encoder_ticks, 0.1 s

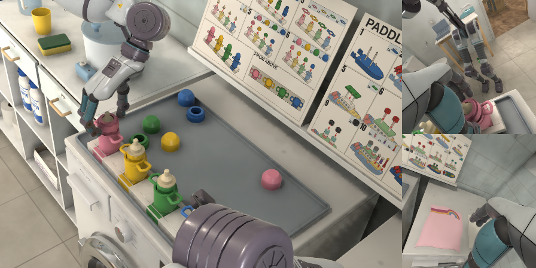R joints 104 65 -72 103 -113 72 -142, 770 -378 303, 1 0 -100, 100 0 1, 119, tips 21 -14 152, 30 130 154, 6 130 154. L joints 118 54 -112 94 -53 87 65, 608 294 120, 1 1 -100, 85 53 2, 56, tips 21 -20 153, 34 -97 155, 9 -96 154. Torso joints 491. Camera 531 -653 912, 23 71 -66, 96 -26 6
3236,2789,1234,3218,765,2871,434,119,21,-14,152,30,130,154,6,130,154,3395,2657,770,3122,1444,3035,2792,56,21,-20,153,34,-97,155,9,-96,154,491

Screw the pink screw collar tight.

3236,2790,1234,3218,765,2871,434,119,21,-14,152,30,130,154,6,130,155,3404,2739,764,3172,1476,2856,3033,57,22,-19,153,34,-97,155,9,-97,154,491
